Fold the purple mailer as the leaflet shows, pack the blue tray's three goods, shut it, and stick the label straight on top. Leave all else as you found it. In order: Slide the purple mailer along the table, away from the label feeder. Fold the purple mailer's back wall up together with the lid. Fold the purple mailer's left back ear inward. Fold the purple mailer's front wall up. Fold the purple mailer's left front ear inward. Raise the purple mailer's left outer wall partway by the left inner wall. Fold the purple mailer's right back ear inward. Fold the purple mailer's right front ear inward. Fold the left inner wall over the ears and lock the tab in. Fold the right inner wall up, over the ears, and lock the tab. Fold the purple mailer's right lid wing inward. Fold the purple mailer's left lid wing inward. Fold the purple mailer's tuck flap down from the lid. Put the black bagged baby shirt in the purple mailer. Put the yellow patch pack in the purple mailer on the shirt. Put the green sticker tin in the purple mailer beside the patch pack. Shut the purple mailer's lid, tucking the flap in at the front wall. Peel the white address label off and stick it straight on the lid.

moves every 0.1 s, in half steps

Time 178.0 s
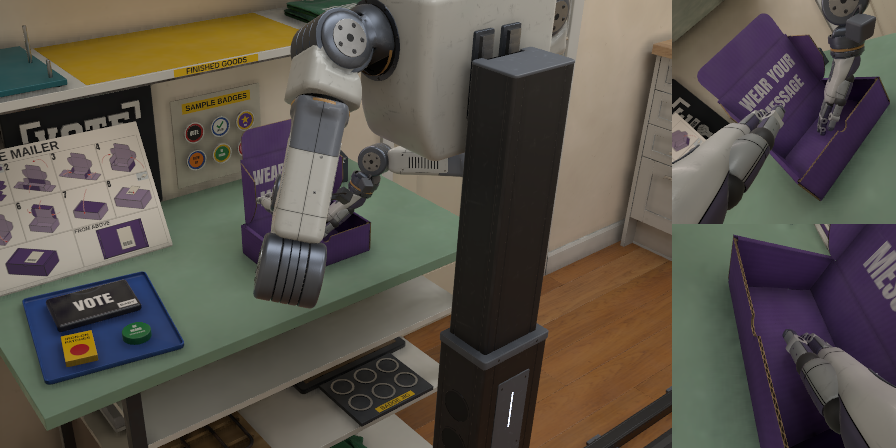C528 R505733662519597486402520509030t556604574i527643597m504655600r483644599l460623585e596666643 L477700616495597524521524405029t555396574i527357597m505349605r482356597l460377585e485650500

Rr501497503 L499498504500502500500
Rm500479519 L495474523506510500500
Rm500480518 L489444550511520497500
Rr501498502 L483424569515526495500
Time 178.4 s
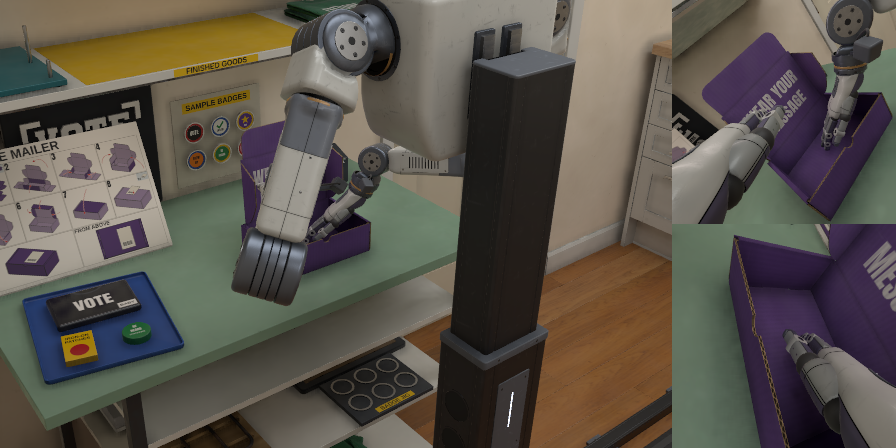C528 R505733662519597486402520509030t556604574i527643597m504655600r483644599l460623585e596666643 L476693622498596529512529405029t555396574i527357597m505349605r482356597l460377585e477650502

Rm501479519 L485422573515528495500
Rm501478519 L488422573517528496500
Rm500478519r500498502 L488424573517528496500
L484432580514524497500
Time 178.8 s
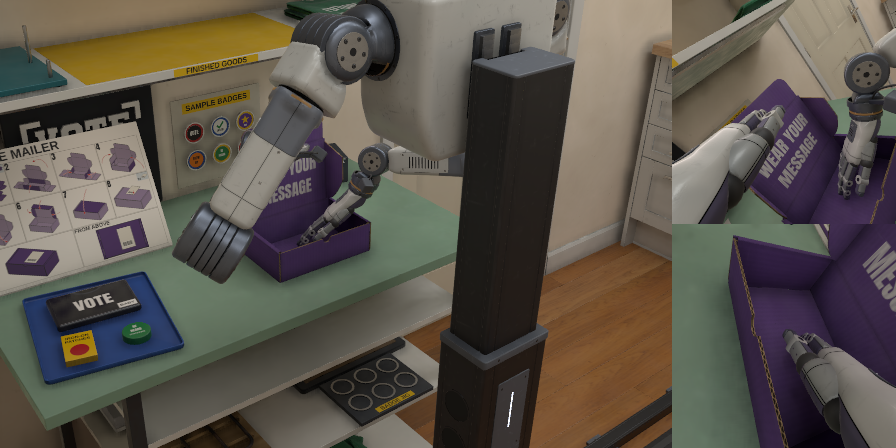C528 R505733662518597486402520509030t556604574i527643597m504654601r483643599l460623585e596666643 L474679635505592538497538408029t555396574i527357597m505349605r482356597l460377585e456647514

Rr500499502 L477446587510518498500
Rm501478519 L474470593506510497500
Rr500500501 L471490593
Rm501477519 L479514565
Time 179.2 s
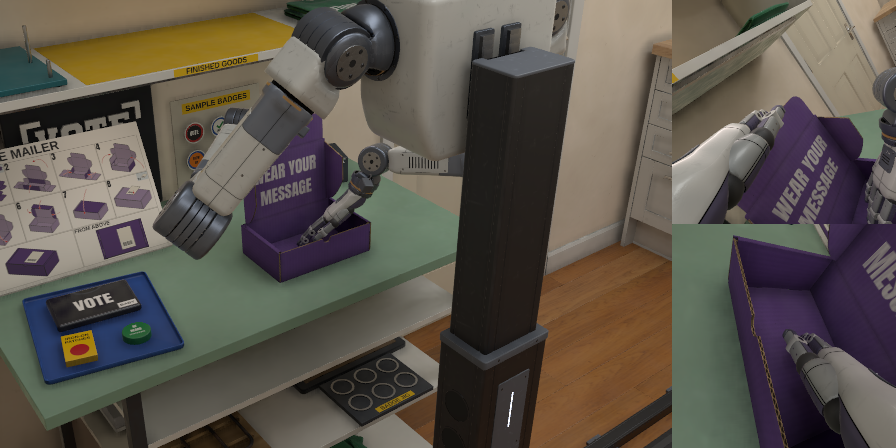C528 R505733662518597486402520509030t556604574i527643597m504654601r483644599l460623585e596666642 L468672655510590541489543410029t555396574i527357597m505349605r482356597l460377585e445647532

L491530527
Rm500477520r499500500 L509530490504500504500
L523520469509500508500
Rm500477520r499500499 L528522461516500512500m500499498
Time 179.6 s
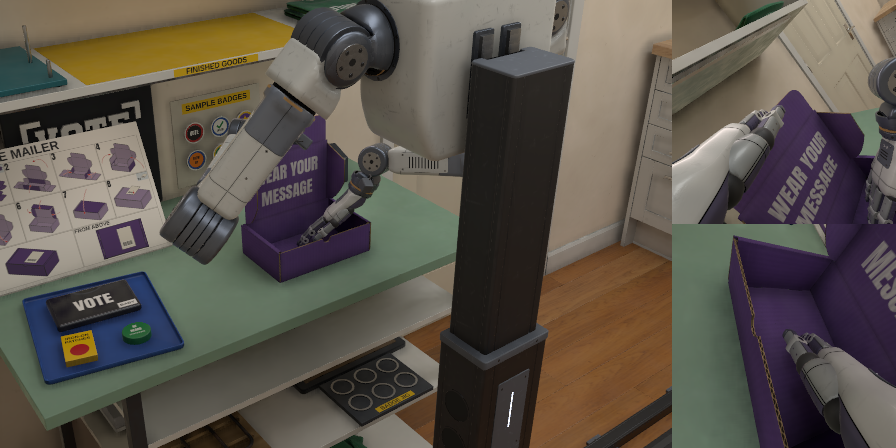C528 R505733662518597486402520509030t556604574i527643597m504654601r483644599l460623585e596666642 L470676653508589545488546412030t555396574i527357597m504347603r482355597l460377585e448649531

Rm501476520r499500499 L527528465521500516500
Rr500500499 L521538471525500520500m500499498
Rr499501498 L517548475526500522500m500504503
Rm501476520r499501497 L513560480525498520500m500500499
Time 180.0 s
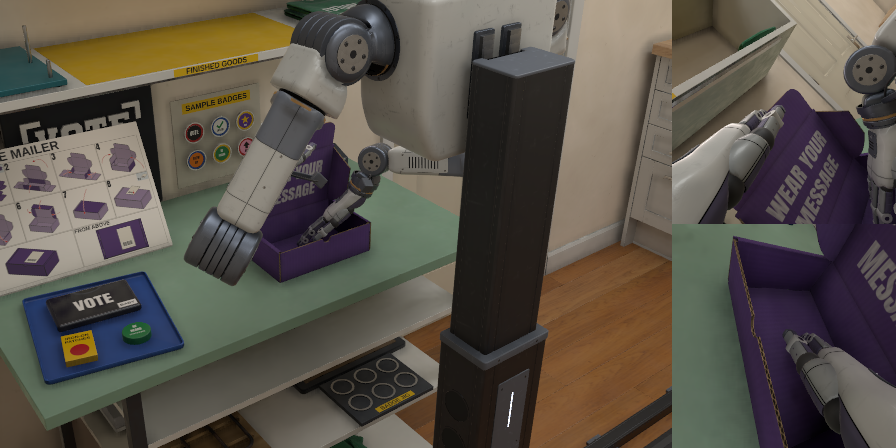C528 R505733662518597486402520509029t556604574i527643597m504654601r483643600l460623585e596666643 L474681649498580560482558421031t555396574i527357597m504345600r482355597l460377585e458652520

Rm501476520r499501497 L511568485519498518500m501504503
Rr499501496 L504578493512500514500m501503501r500501501
Rr500502495 L496586502505500510500m501505504r501501502
Rm502475520r500502495 L489592512497496503500m501506505r501502503l501505506
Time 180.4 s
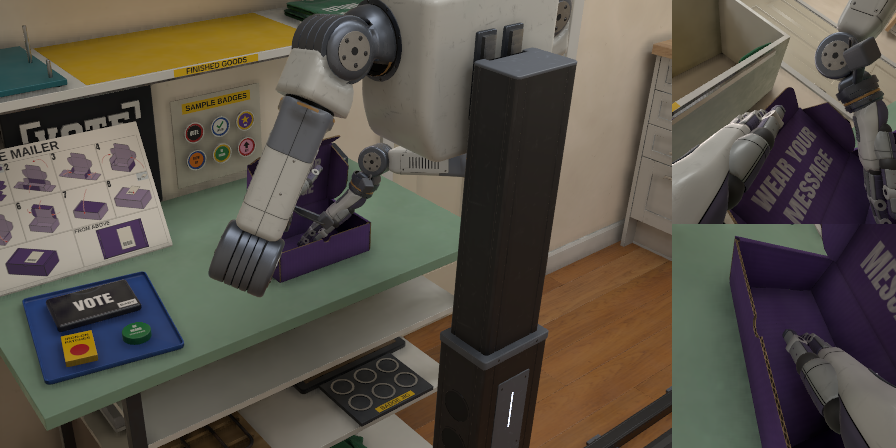C528 R505733661519597486402520509029t556604574i527643597m503654601r482644596l460623585e595666643 L476694647489568572474568431032t555396574i527357597m504343596r482352594l460374581e467655517

Rm502475521r500502498 L488582522490492496500m501507507l500506507
Rr501498503 L492558520484488488500r500503504l500503504
Rr501498504 L500544511477486481500m500504505l500503504
Rr500499502 L503532508471484476500m499503504
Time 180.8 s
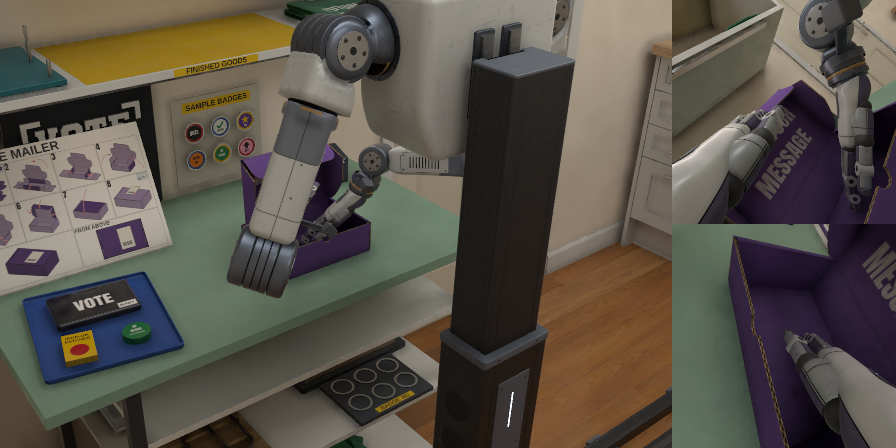C528 R505733662518597485402520509029t556604574i527643597m505654601r482644597l460623585e596666643 L475704649489574566484564425030t555396574i527357597m505347600r483354596l460377585e473660522

L502522510469486474500m499502503
L499512516468486473500m499499499
L496506516466488475500m499499500r499503504l500501501
Rm501475521 L508498486472490480500m499501502r498504505l500499499
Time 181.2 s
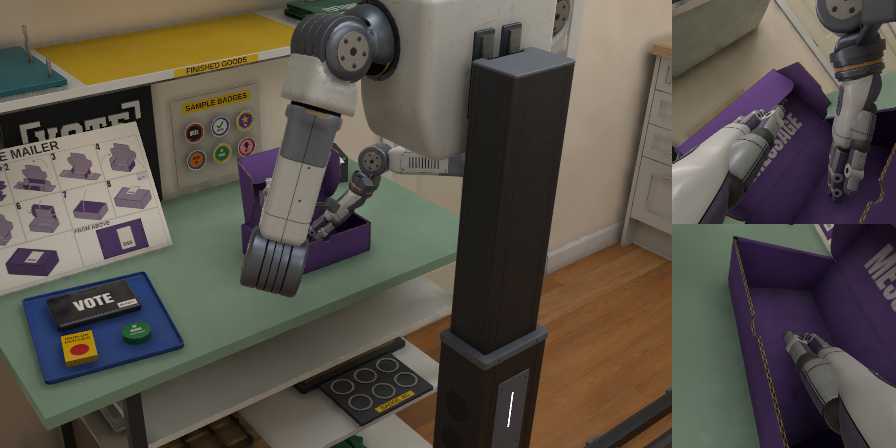C528 R505733662518597485402520509029t556604574i527643597m505654601r482645597l460623585e596666643 L476707651499588547503547412030t555396574i527357597m504347601r484352594l460379588e477662526

L522492447480492487500m500500501r498504505l500498498
L531490419483492489500l500498498
R515524492m499475520 L527488411484492488500
L523486410481492488500m500499500
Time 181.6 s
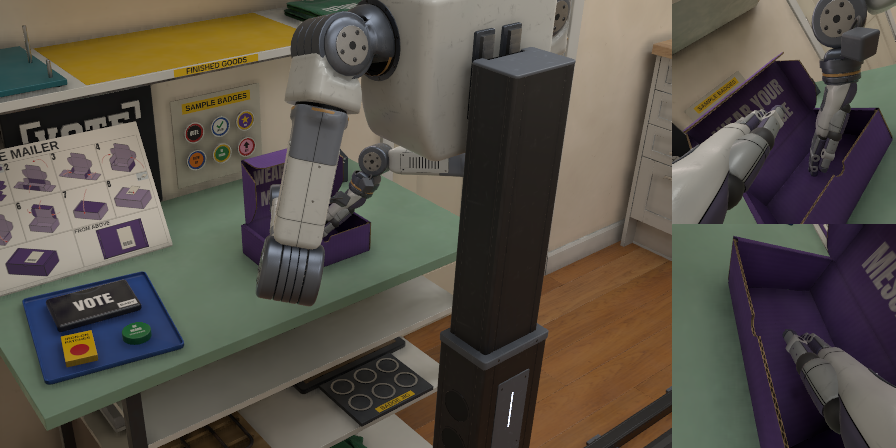C528 R505733662518597485402519509029t556604574i527643597m505653602r482645597l460623585e596666643 L482705634504593536511536407030t555396574i527357597m504347602r482356599l460377585e484660515

L520486413481490488500r501500499
L513490441486494492500
L506496476493498496500r501499499
Lr500499499
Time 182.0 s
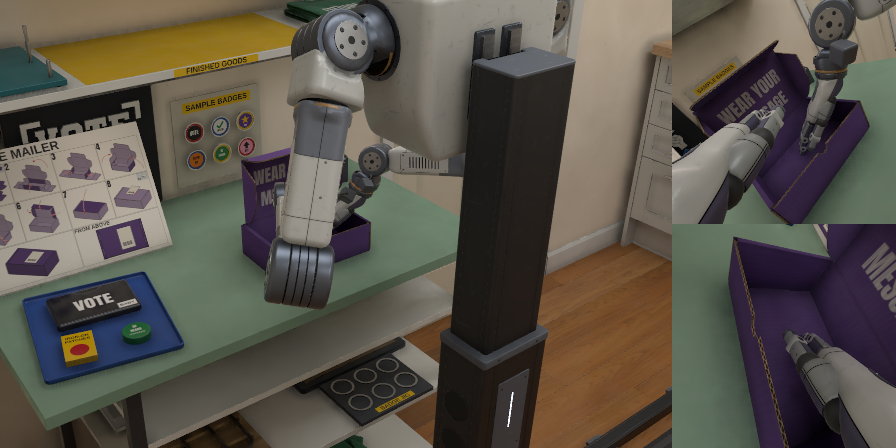C528 R505733662518597486402519509029t556604574i527643597m504653602r482645597l460623585e596666642 L484703623507595529516527405030t555396574i527357597m504346602r483356598l460377585e488655505

Lm500500499
hold
Lm500500499
Rm500476519
L499502504m500500501
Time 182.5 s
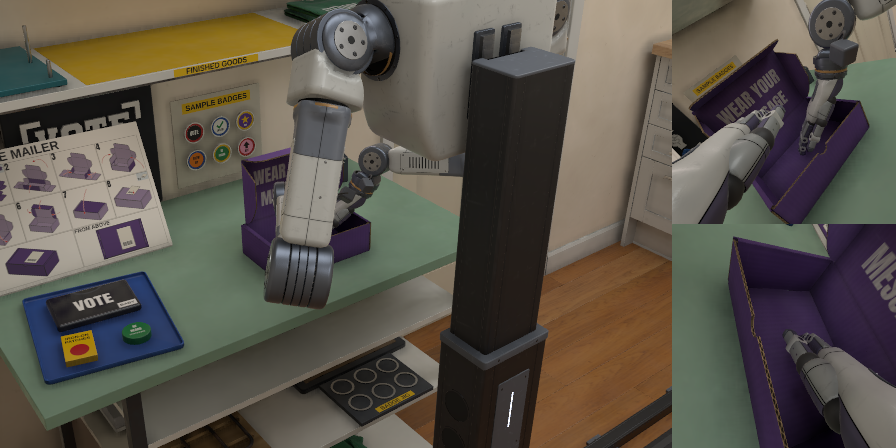C528 R505733662518597486402519509029t556604574i527643597m504653602r482645597l460623585e596666642 L484703623508596528516527405030t555396574i527357597m504347601r482355597l460377585e488655505

hold
hold
Rm500477519 Lm500501500
Lm500500499
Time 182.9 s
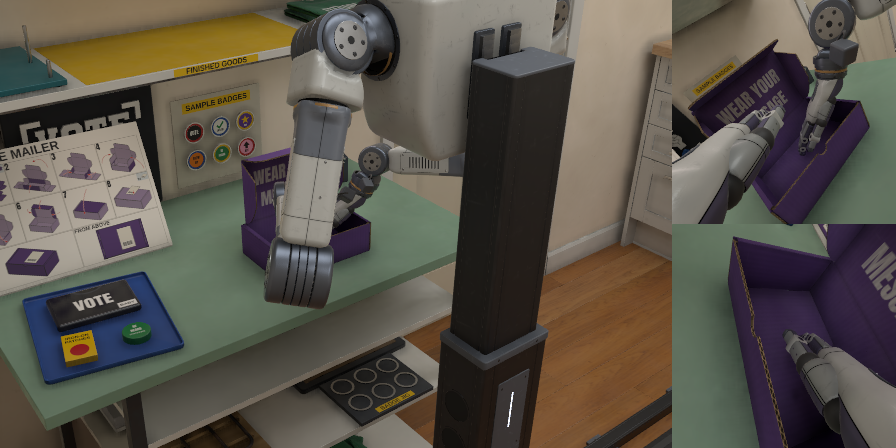C528 R505733662518597486402519509029t556604574i527643597m505653602r482645597l460623585e596666642 L484703624508596528516527405030t555396574i527357597m504347603r482355597l460377585e488655506

Lm500500499
Lt503501501i500500501
Lt522518508i498503503m500503502r500501501
Lt530550524i496508507m500509505r502504503l501500500
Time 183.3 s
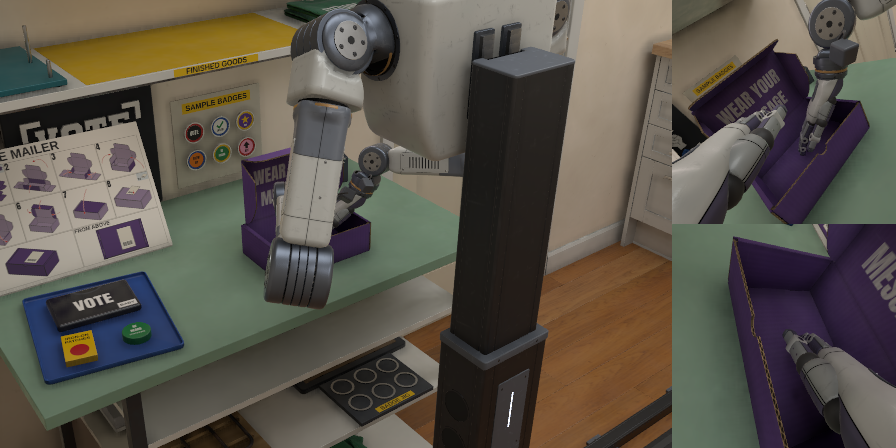C528 R505733662518597485402519509029t556604574i527643597m505653602r482645597l460623585e596666642 L484703624508596529516527405032t561399576i526357598m504348602r482355597l460377585e488655506

Lt512583537i495512508m500513505r503508505l504499499
Lt471602534i496510506m500518504r504508504l507498498
Lt437594511m500511501r503509503l507498498
Lt443557497m500506500r502506502l505499499
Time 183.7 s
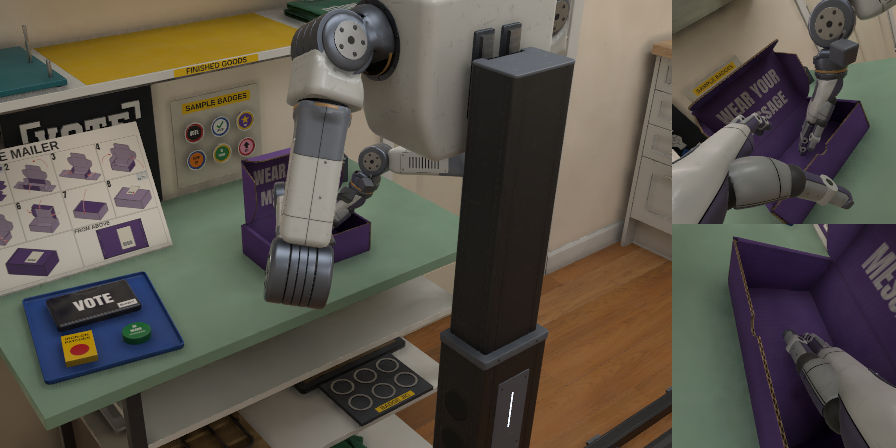C528 R505733662518597485402519509029t556604574i527643597m505653602r482645597l460623585e596666642 L484703624508596529516527405096t564491617i521369606m504365608r486364603l466376584e488655506

Rm500477519 Lt466530489m500503500
Lt486511493
Lt496506495
R515522495 L494502500500498500500t497498501i500505505m500506505r500505504l502503504
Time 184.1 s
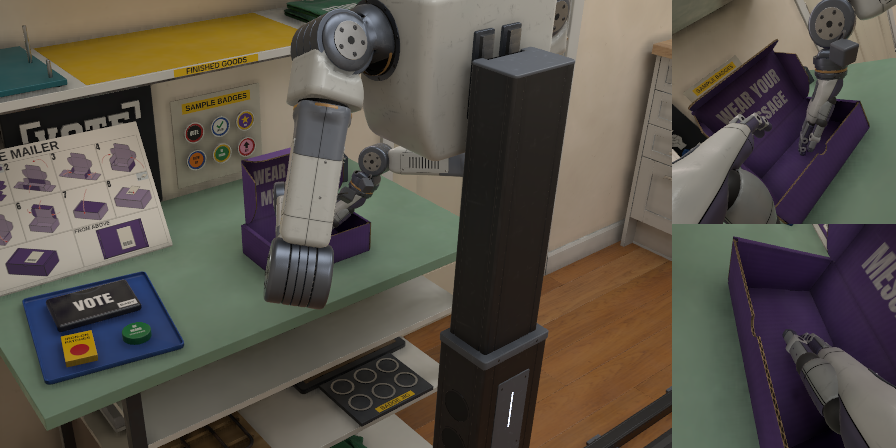C528 R505733662518597485402519509029t556604574i527643597m505653602r482645597l460623585e596666642 L484703624508596529516527405096t516536608i521370606m504370608r487369604l469375584e488655506

R506504500m499478519 L475502488493488499500t499496504r500505505
R497484506 L451504474484478499500m500505504r500505505
R496466504 L436504466479470502500t500496502i500504503m500503502r500504503l501503503
R503456500m499485512 L433506463479468502500i500502501m500501500r500503502
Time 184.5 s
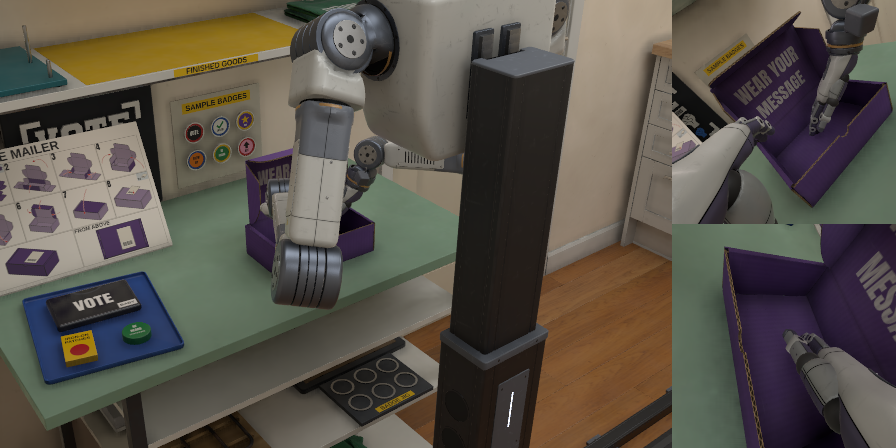C528 R504730662521597485403523508024t556604574i527643597m505643612r482645597l460623585e594666644 L478704620505597523526521406096t515532611i521375611m504375613r487374609l470378588e492655505

R513440477500504494500m500493505 L435506462477468501500t500491504i500507503m500504501
R523424454502508504500m500513490 L433506460477470501500t500499501i500501501m500501501e528508514
R546422441503510508500m501519484e567502456 L422506461479470502500t500494503i500504502m500502501e511510518
R564428451505508510500m500518484 L412508463482474502500t500484507i500509504m500505502
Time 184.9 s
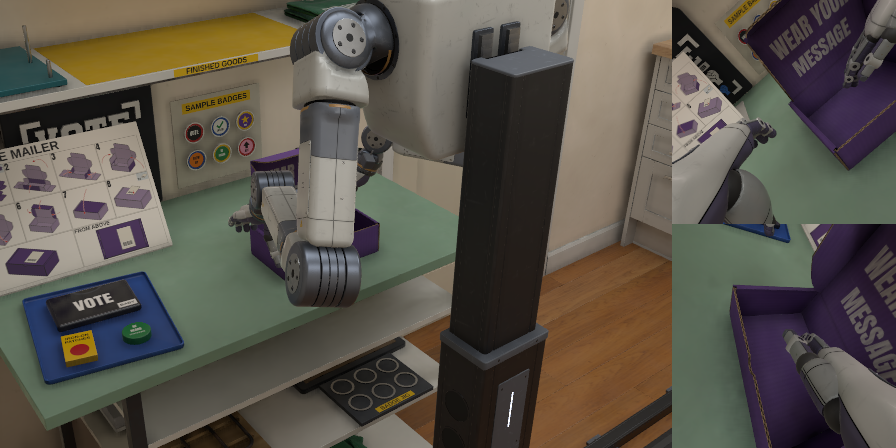C528 R509715655520597484403522513024t556604574i527643597m504644612r482645597l460623585e602666640 L462705611501600507548505412096t515527614i521379614m505378614r487376611l471381590e497656507

R584442474506502508500m500509490 L398510472487482502500t500502499i500498499m499499500
R591452499506498505500 L393512481492492500500t500498502i500501501m500501501
R593470529507494504500 L389514488t500491504i500505502m500503501
R591486548507492501500 L389512491499502501500t500506497i500498499m500499500
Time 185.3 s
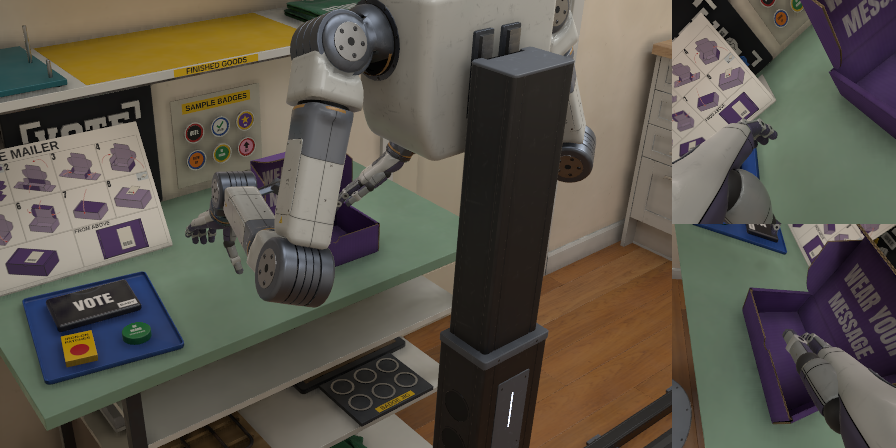C528 R526705654515598489402516513029t556604574i527643597m504653602r482645597l460623585e622660638 L441707606501600500555500416096t515519618i521384616m504380616r487376611l471381590e484656509

R592494560507490501500 L391512489t500510495i500494497m500497499
R592494563507488501500 L389510488501502501500
R589494566506488503500e579430532 L392512488500502500500
R584492569503490503500 L391512489500502500500
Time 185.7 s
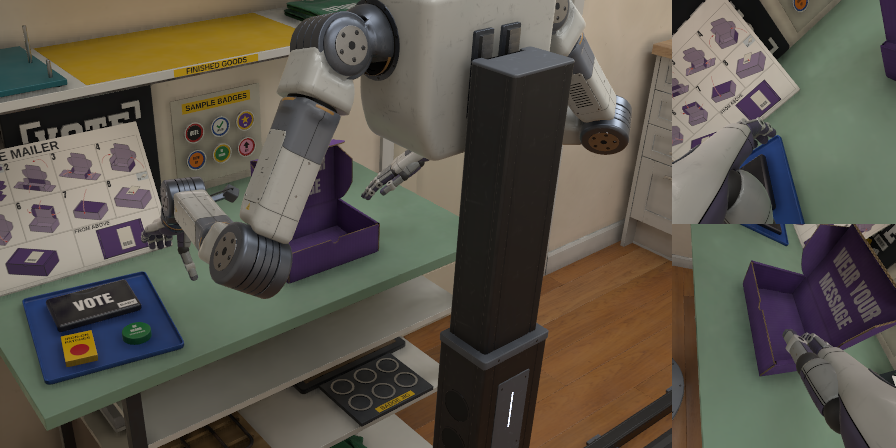C528 R542704665514599495401514507029t556604574i527643597m504653602r482645597l460623585e640647645 L421709604500600500554500416096t515528614i521378613m504378615r487376611l471381590e468652510

R559484578496496507500 L391512489500502500500
R526474587486500512500 L391512489501502501500
R490466588478504518500 L391512489500504503500
R464462584473508521500 L389512488
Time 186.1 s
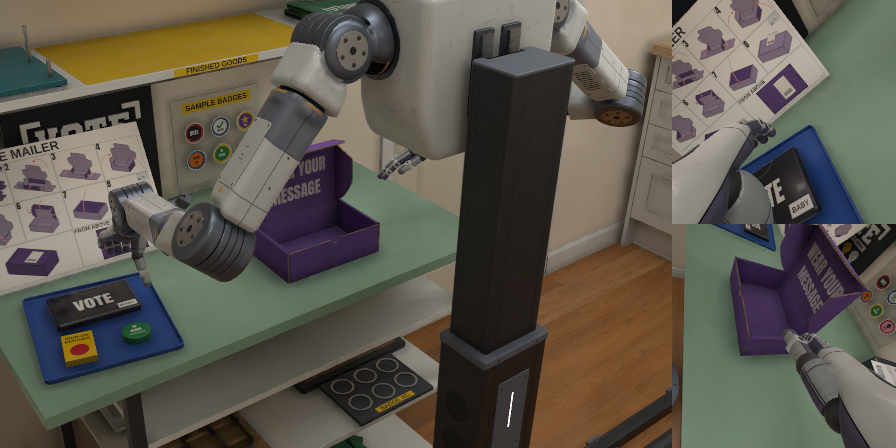C528 R552700681508599490400508504029t556604574i527643597m504653602r482645597l460623585e645638655 L399712601500600500552500415096t515529613i521378613m504377615r487376611l471381590e454646515

R449460576470510521500e446526538 L388512489500502500500e448488548
R447460573468510520500 L393512489500502500500
R448458572470510521500 L430508493
R451460569471510520500
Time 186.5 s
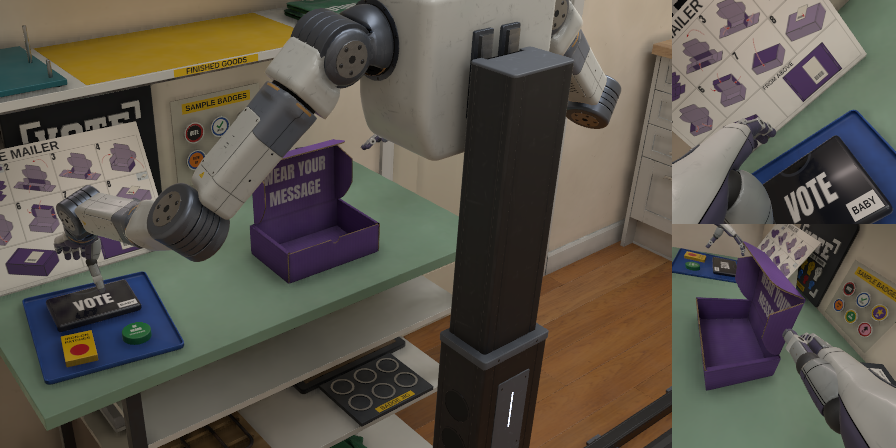C528 R540690697490594467401494511029t556604574i527643597m504653602r482645597l460623585e633643663 L376714599500600500550500414096t515529613i521378613m504377615r487376611l471381590e445644524

R468474544481506512500
R488490516492502506500
L501500499
hold
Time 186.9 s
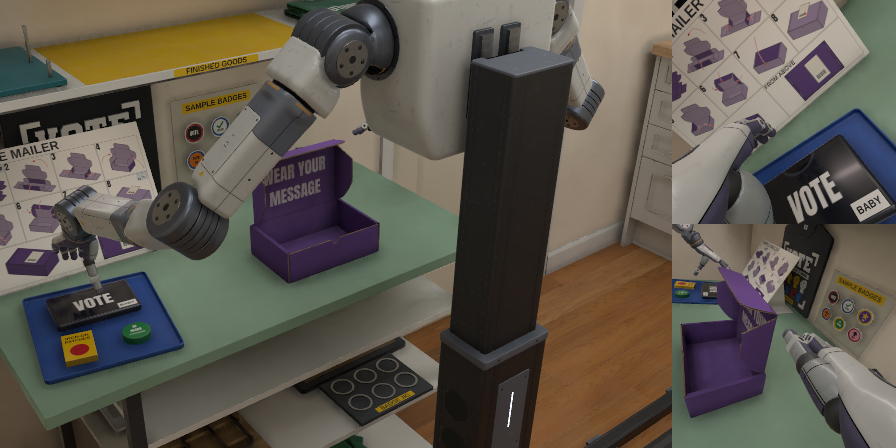C528 R536687703483590459402488515029t556604574i527643597m504653602r482645597l460623585e627645666 L376714599500600500550500414096t515529613i521378613m504377615r487376611l471381590e445644524

hold
hold
hold
hold
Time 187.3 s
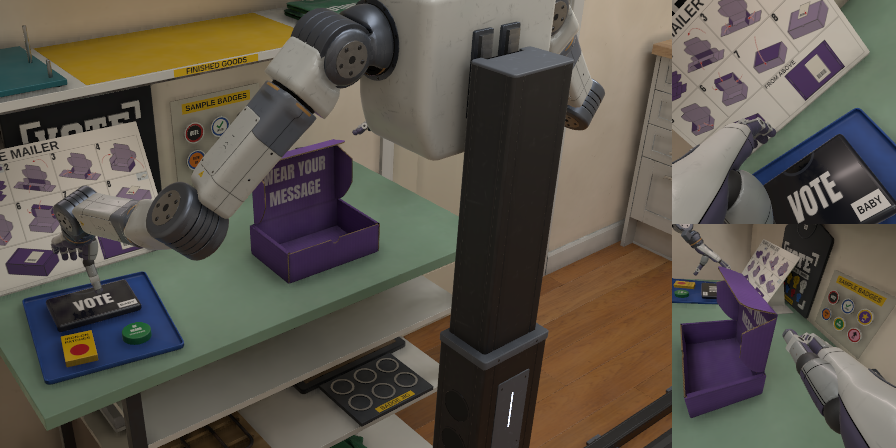C528 R536687703483590460402489515029t556604574i527643597m504653602r482645597l460623585e627645666 L376714599500600500550500414096t515529613i521378613m504377615r487376611l471381590e445644524

R501500499
hold
hold
hold
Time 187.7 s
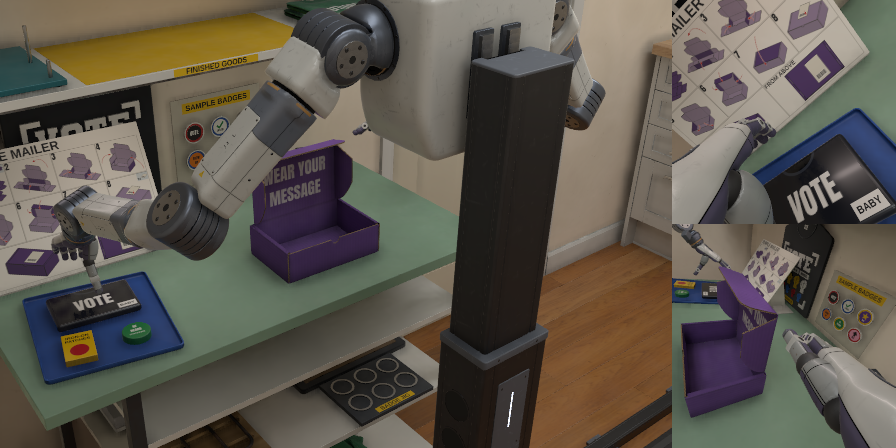C528 R536687703483590460402489515029t556604574i527643597m504653602r482645597l460623585e627645666 L376714599500600500550500414096t515529613i521378613m504377615r487376611l471381590e445644524

L501528501t500497502r500505503l501504504
L503556503t500492504i500504502m500502501
L503566503t500497501i500504503m500504503r500504503l500502502
L499556501t500493503i500503502m500502501l500501501
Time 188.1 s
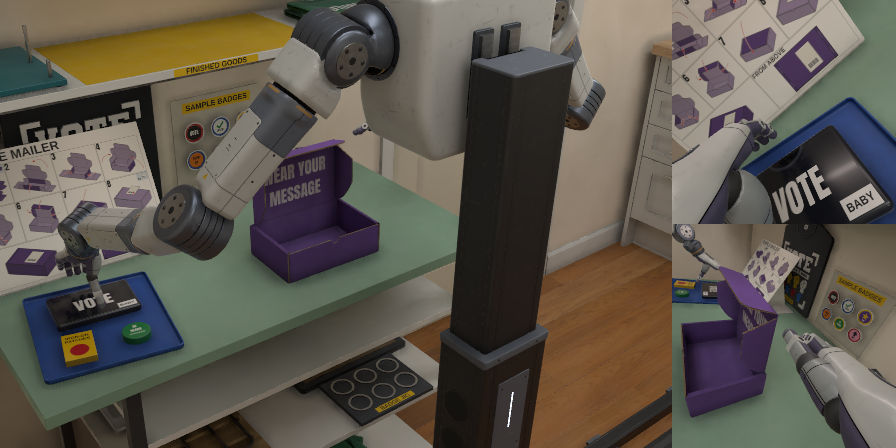C528 R536687703483590460402489515029t556604574i527643597m504653602r482645597l460623585e627645666 L376724599500600500550500414096t515524616i521381615m504380616r487381614l472384593e446647529

L500552500t500482507i500509504m500505502
L500548500t500498501i500501501m500501501
L503530500t500490504i500506503m500504502
L500512500t500506498i500497499m500499500r500503502l500503503
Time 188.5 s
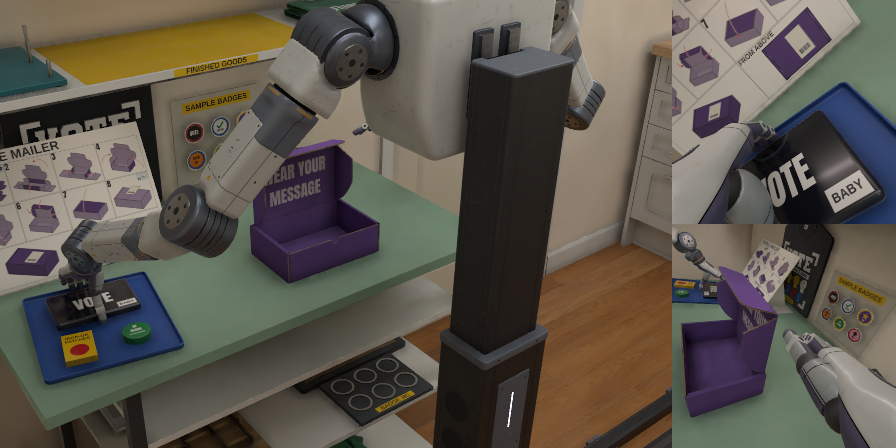C528 R536687703483590460402489515029t556604574i527643597m504653602r482645597l460623585e627645666 L376732599500600500550500414096t515515620i521385618m504383618r488381614l472384594e447649535

Lt500508496m500499500r500499500l500500501
Lt499511495r500499499
Lt500507497
Lt500502499
hold
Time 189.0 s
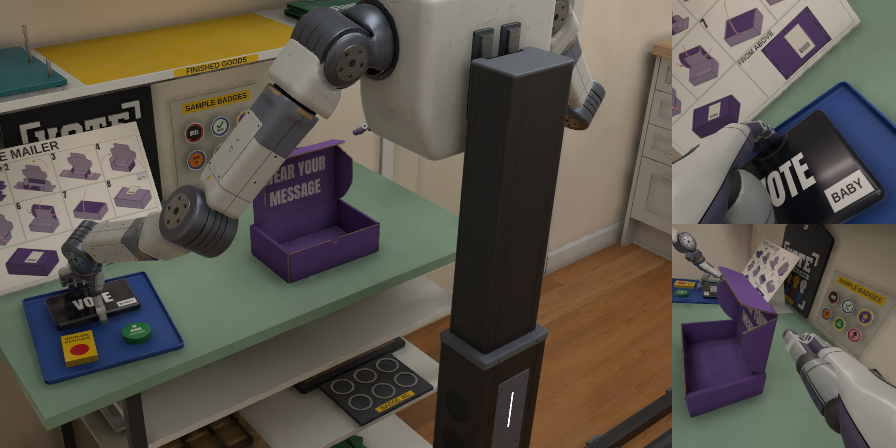C528 R536687703483590460402489515029t556604574i527643597m504653602r482645597l460623585e627645666 L376732599500600500550500414096t515525616i521382616m504381618r487381614l472386595e447649535

L500498497
hold
hold
hold
Lt500498501i500503502m500505503r500504503l500505504
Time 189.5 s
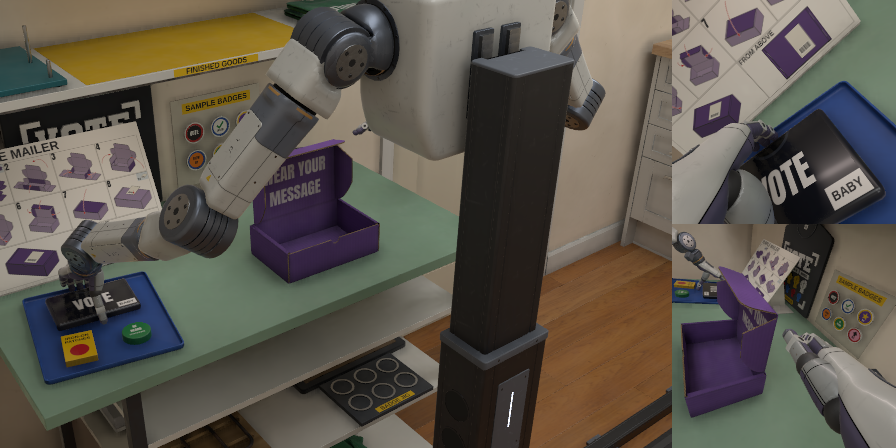C528 R536687703483590460402489515029t556604574i527643597m504653602r482645597l460623585e627645666 L376732599500600500550500414096t515524616i521382616m504381618r487381614l472386595e447649534

Lt500495503i500503503
Li500503503m500504503r500504503l500505503
Li500504503m500504503r500505503l500508505
Lt500498501i500507504m500504503r500505503l500507505
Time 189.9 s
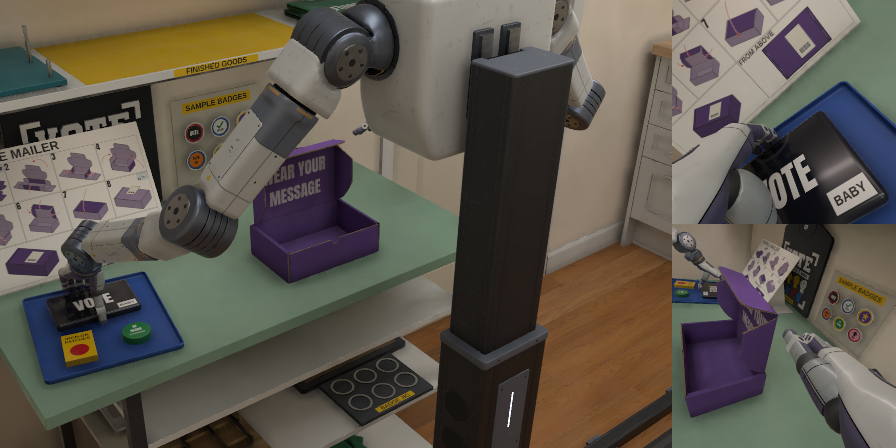C528 R536687703483590460402489515029t556604574i527643597m504653602r482645597l460623585e627645666 L376732599500600500550500414096t515519619i521386620m504387622r488387618l473397603e447649534

Li501507504m500505503r500505503l500505503
Lt500502499i501503502m500505503r500505503l500504502
Lt500503499i500501500m500505502r500505502l500502501
Lt500502499m500506501r500505501l500503501
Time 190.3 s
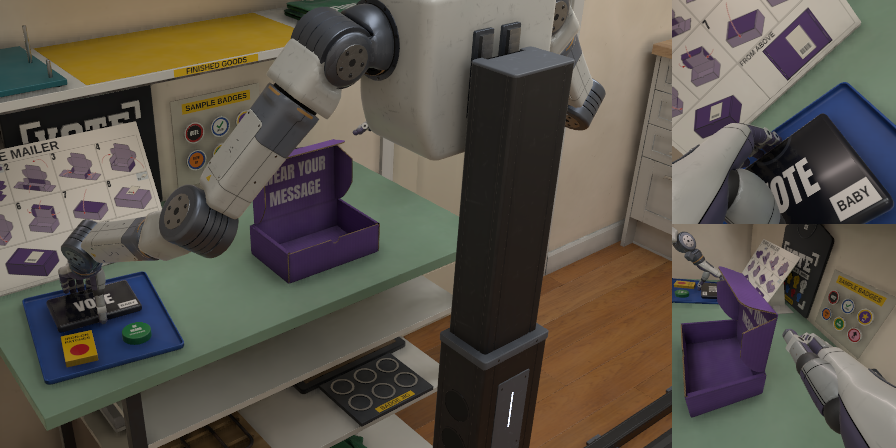C528 R536687703483590460402489515029t556604574i527643597m504653602r482645597l460623585e627645666 L376731599499600500550501414096t515521618i521389622m504391625r488392621l472401605e447649534

Lm500506500r500505501l500502501
Lm500505501r500499500l500498499
Ll500495498
Lm500507501l500501501
Lt500494502i500503501m500503501r500501500l500499499
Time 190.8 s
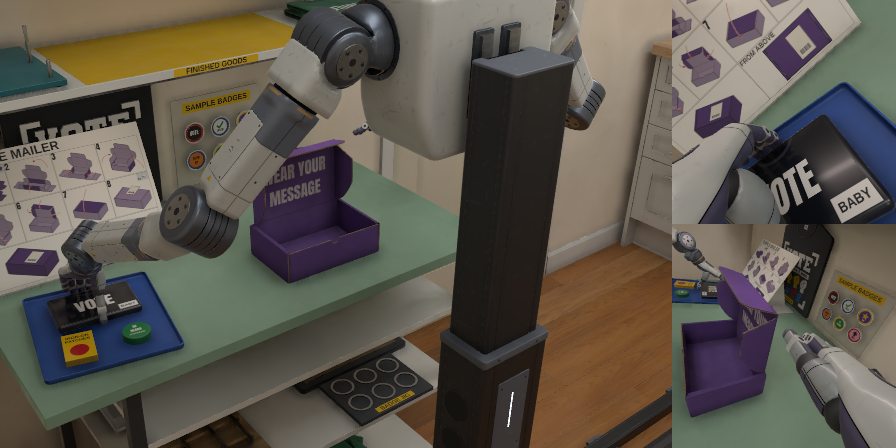C528 R536687703483590460402488515029t556604574i527643597m504653602r482645597l460623585e627645666 L376731599499600501550501414096t515523617i521389622m504394625r488393621l472399604e447649534

Lt500487504i500506502m500505501
Lt500482506i500509503m500506501
Lm500509501r500504501
Lt499488503i500508502m500511501r500506502
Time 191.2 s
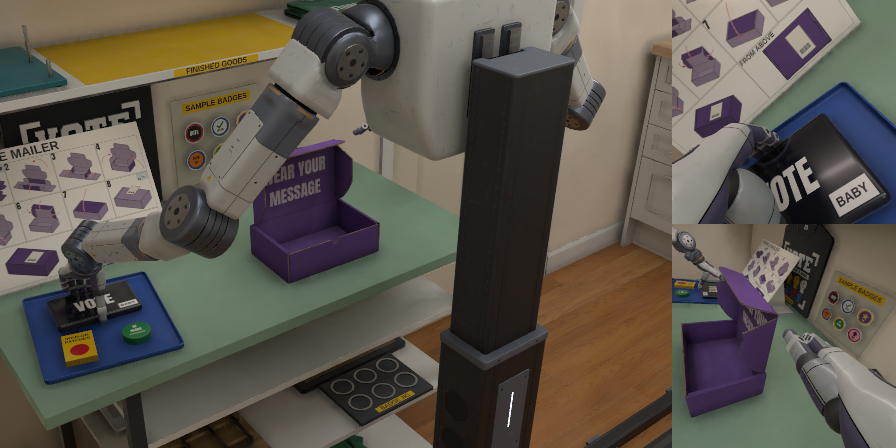C528 R536687703483590460402488515029t556604574i527643597m504653602r482645597l460623585e627645666 L376731599499600500550500414096t516516620i521393623m504394625r487393621l472399604e447649534

hold
hold
L500474500
L503444500
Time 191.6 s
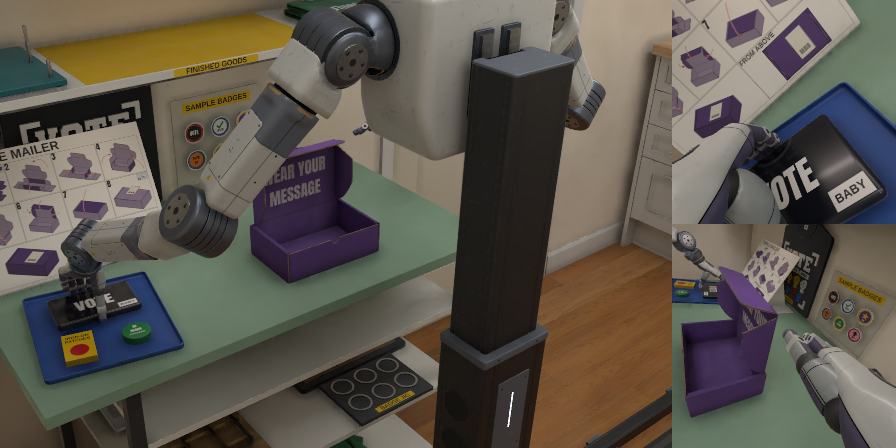C528 R536687703483590460402488515029t556604574i527643597m504653602r482645597l460623585e627645666 L376731599500600500550500414096t516513622i521395623m504396625r487396622l472399604e447649533

L516418501
L540416498501498499500t498488503i500510504m500513500l500504502
L565418500
L585428502500496500500
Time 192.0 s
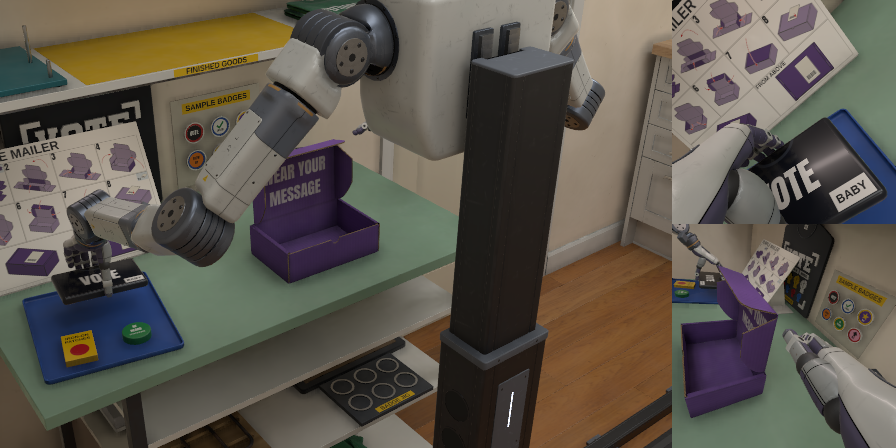C528 R536687703483590460402489515029t556604574i527643597m504653602r482645597l460623585e627645666 L381716599500600500551500414096t516512622i521397625m504398625r487397623l472401605e448644519

L601450508500496500500
L610472514
L617488518501498499500e564528475
L615494519501496499500
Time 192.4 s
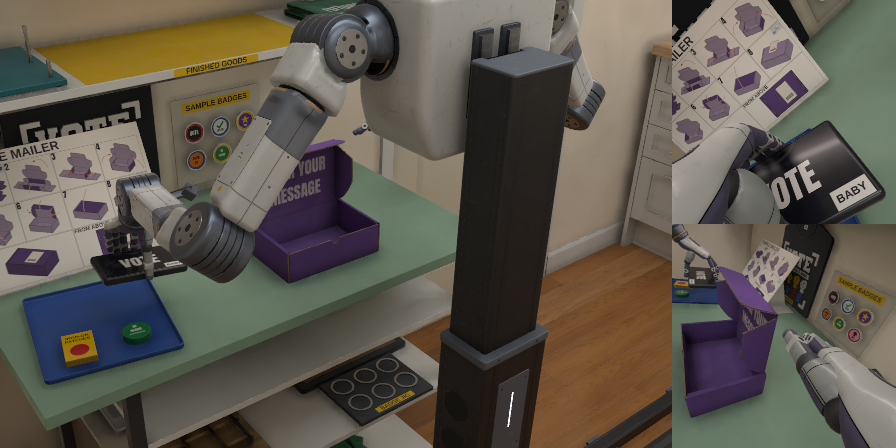C528 R536687703483590460402489515029t556604574i527643597m504653602r482645597l460623585e627645666 L405706601499600500553501415096t515510623i521398625m504400625r487398623l472403606e458646510

L615498519t499490502r500499499
L618498519499498499500
L617498518499498499500
L614498518500496500500i499506502m501509501r500501500
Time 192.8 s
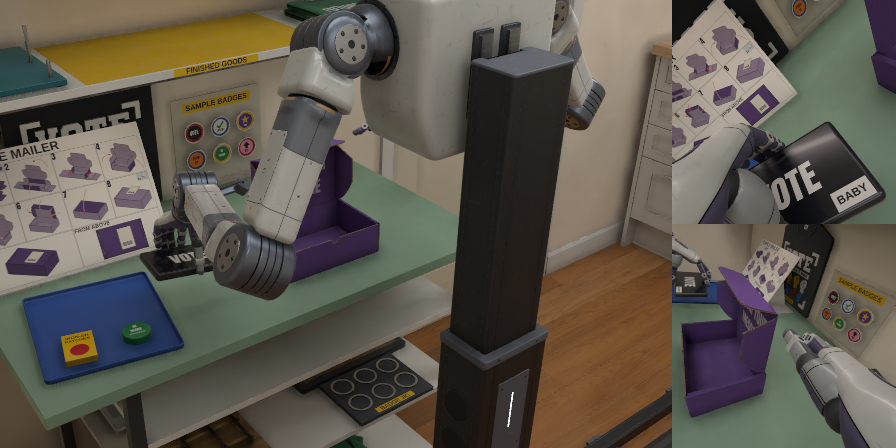C528 R536687703483590460402489515029t556604574i527643597m504653602r482645597l460623585e627645666 L426706604500600500555500416096t515511623i521399626m504401625r487398622l472403606e473653508

L615498519
L617498520500498500500
L613498528499498499500
L611500536499498499500
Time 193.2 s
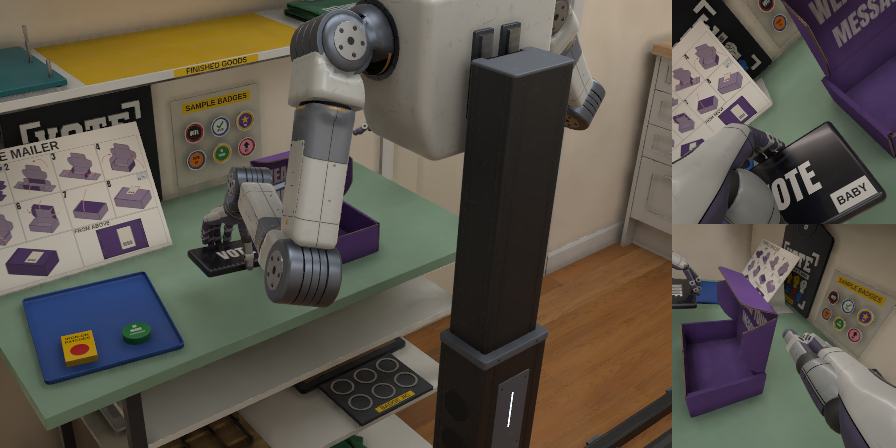C528 R536687703483590460402489515029t556604574i527643597m504653602r482645597l460623585e627645666 L452705609499600500557500418096t514512623i521398626m504401626r487399622l472403606e491658510

L606500551
L599500561500498500500e557524550
L596498569e521522551
L595500571e489520550
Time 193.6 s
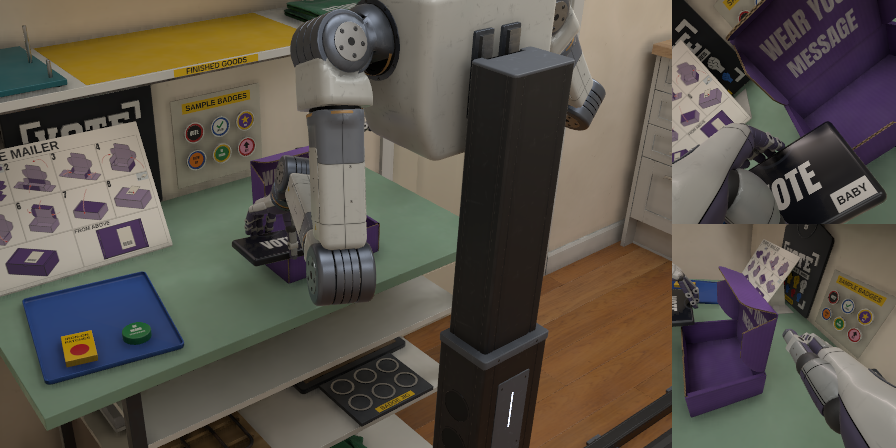C528 R536687703483590460402489515029t556604574i527643597m504653602r482645597l460623585e627645666 L473705620499600500558500419096t514512623i521398626m504401626r487399622l472403606e503663519

L595500571501500499500e476520556
L594500570e472522566
L592502571e471522576
L581502574499498499500e467518589
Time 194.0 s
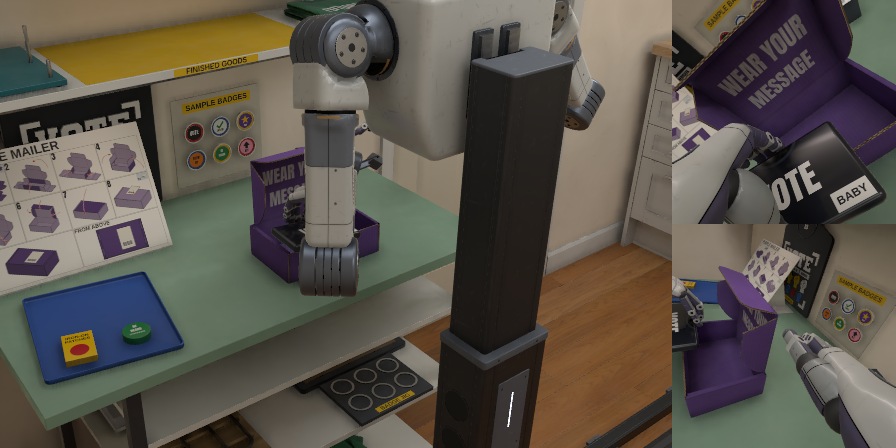C528 R536687703484590460402489515029t556604574i527643597m504653602r482645597l460623585e627645666 L492705635500600500558500419096t514512623i521398626m504401626r487399622l472403606e498667532

L542506579e463512594
L495510582e450506590
L461514581e443500583
L448518574e452496570
